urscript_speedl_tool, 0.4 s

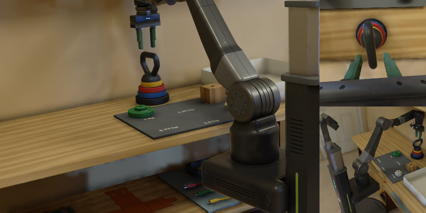R -72 307 2059, -1 100 0, -86 0 -51, 44. Camera 1296, -2 26 96, 100 7 0

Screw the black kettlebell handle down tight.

speedl(in_tool([0.008, -0.005, -0.001, 0.00, 0.01, -0.01]), a=5)
rq_move(127)
